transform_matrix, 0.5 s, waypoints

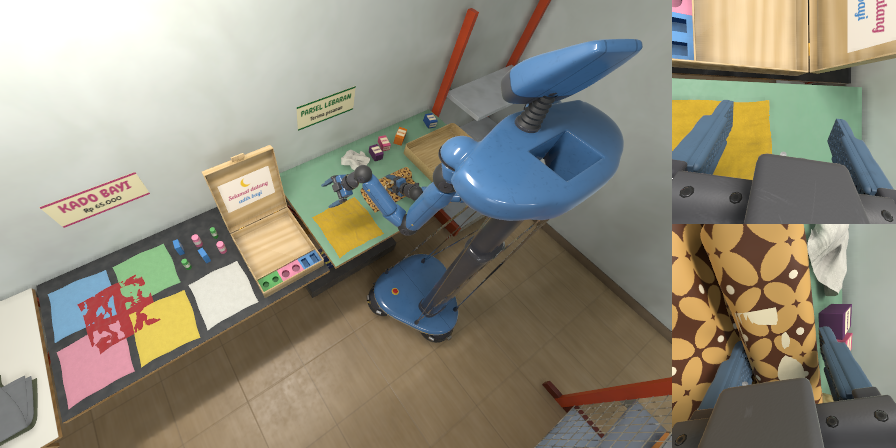R 494 19 894, 87 -1 -50, 50 -1 87, 65. L 440 476 1137, 42 45 -79, 91 -19 37, 94. Base. Camera -316 1004 2323, 43 -33 -84, -55 -84 5
right matrix: 0.010 0.498 0.867 0.494 1.000 -0.007 -0.007 0.019 0.003 0.867 -0.498 0.894; gripper: 0.065
left matrix: -0.023 0.909 0.416 0.440 0.871 -0.186 0.454 0.476 0.490 0.373 -0.788 1.137; gripper: 0.094
base: 0.000 0.000 0.000

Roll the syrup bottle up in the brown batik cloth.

right matrix: 0.010 0.500 0.866 0.478 1.000 -0.006 -0.008 0.019 0.001 0.866 -0.500 0.895; gripper: 0.066
left matrix: -0.023 0.909 0.416 0.441 0.871 -0.186 0.454 0.476 0.490 0.373 -0.788 1.136
